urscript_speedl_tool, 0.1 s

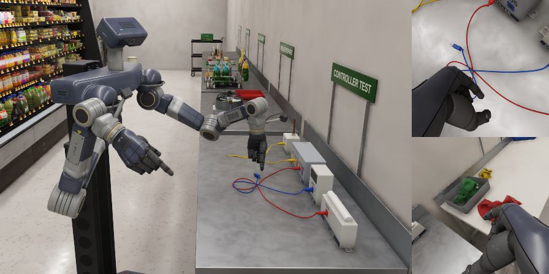R -111 389 1007, 69 63 35, 37 11 -92, 72, tips 15 -12 123, 15 105 124, 6 44 76, -10 40 69, -21 38 62. L 227 579 1468, -1 83 -55, -14 -55 -83, 11, tips 15 -28 125, 15 -65 126, 7 -44 74, -10 -41 66, -21 -39 60. Base. Camera 706, 0 30 95, 100 -1 0

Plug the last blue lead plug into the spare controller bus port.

speedl(in_tool([0.000, 0.000, 0.000, 0.00, 0.00, 0.00]), a=5) # right
rq_move(64) # right
set_thumb([0.000, 0.000, 0.000]) # right
set_index([0.000, 0.000, 0.000]) # right
set_middle([0.000, 0.000, 0.000]) # right
set_ring([0.000, 0.000, 0.000]) # right
set_little([-0.004, 0.002, -0.016]) # right
speedl(in_tool([0.000, 0.000, 0.000, 0.00, 0.00, 0.00]), a=5) # left
rq_move(224) # left
set_thumb([0.000, 0.000, 0.000]) # left
set_index([0.000, 0.000, 0.000]) # left
set_middle([0.000, 0.000, 0.000]) # left
set_ring([0.000, 0.000, 0.000]) # left
set_little([0.000, 0.000, 0.000]) # left
set_base([0.000, 0.000, 0.00])
